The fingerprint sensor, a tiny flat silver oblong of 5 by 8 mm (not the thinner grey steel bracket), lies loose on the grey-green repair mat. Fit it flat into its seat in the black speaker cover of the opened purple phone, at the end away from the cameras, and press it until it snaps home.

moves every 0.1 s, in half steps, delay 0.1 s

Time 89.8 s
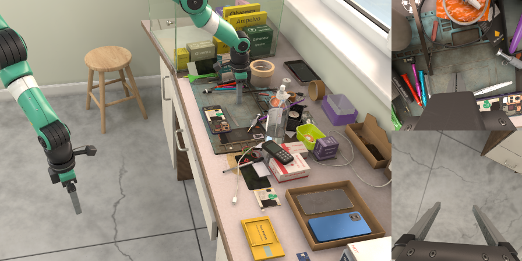C539 R418715434502600500548499412080e389605460 L549706551508600501510500401001e503602542

hold
hold
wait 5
L500500500500498500511
hold
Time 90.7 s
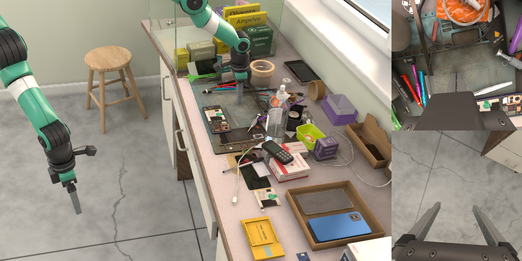C539 R418715434502600500548499412080e389605460 L550706551508600501511500401004e502602542

hold
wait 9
L500500500500500500494
hold
hold
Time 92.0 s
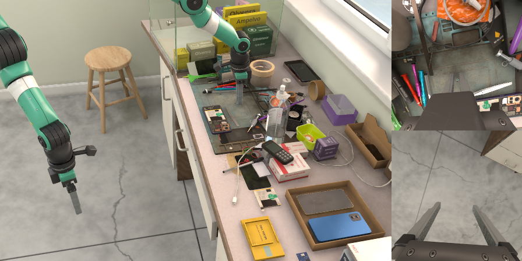C539 R418715434502600500548499412080e389605460 L550706551508600501511500401007e502602542

hold
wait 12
R500502500e502500499 L500502500e506496501
R500506500e502506499 L500506500e506500501
R500510500e502508499 L502510499e506504501
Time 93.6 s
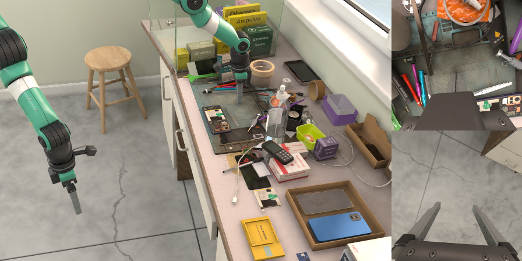C539 R418715434502600500548499412080e390605460 L549707551508600501511500401003e503602542

Re500508500 Le503504500
hold
hold
hold
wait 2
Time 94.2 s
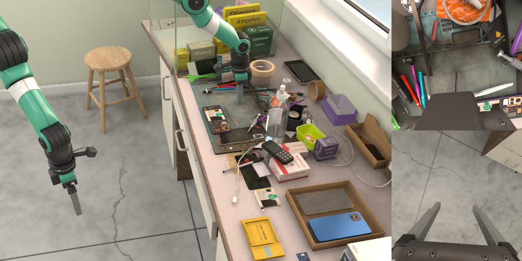C539 R418716434502600500548499412080e390606460 L550707551508600501511500401003e504602542

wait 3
B500499500
B498494500
B496487500
B496485500
B498491500
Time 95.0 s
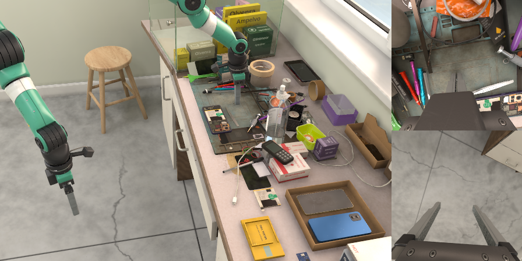C539 R413716434502600500548499412080e385606460 L546707551508600501511500401003e499602542

hold
hold
hold
hold
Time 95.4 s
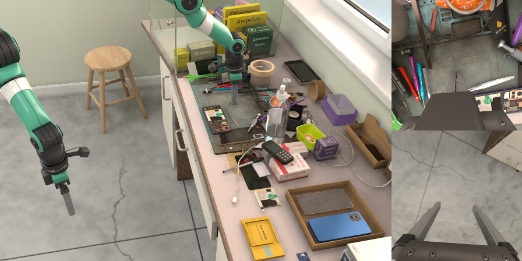C539 R413716434502600500548499412080e385606460 L545707551508600501511500401003e499602542

L500502500
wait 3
B500499500
B497490500
B493476500
